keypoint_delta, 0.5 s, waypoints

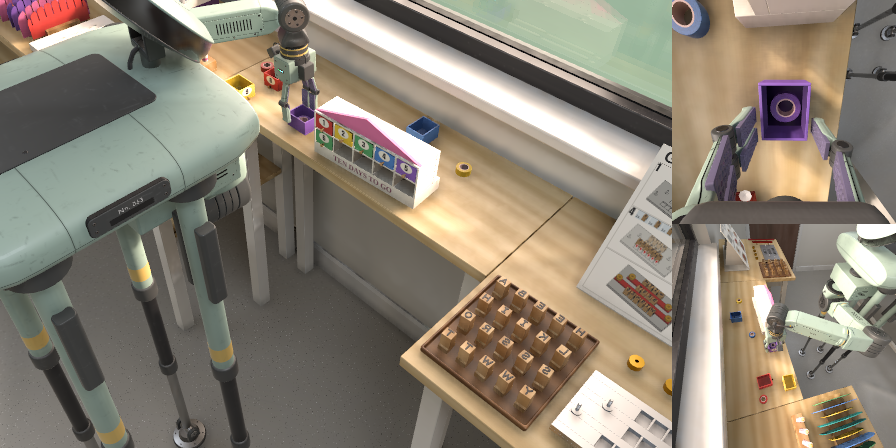R -71 923 1291, 4 100 -3, -71 0 -70, 62. Base. Camera 1862, 1 71 70, 100 -2 0

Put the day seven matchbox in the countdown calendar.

R501501499487501489511501513 B500500500
